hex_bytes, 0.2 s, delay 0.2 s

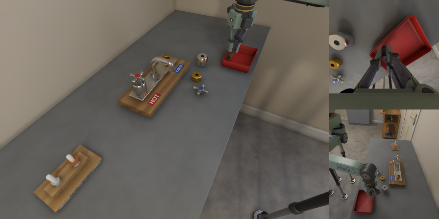R 279 410 682, 0 100 0, 95 0 30, 8. Base. Camera 1243, -3 77 64, 100 3 0

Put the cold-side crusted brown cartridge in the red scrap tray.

80080481D800800800FF9800800800
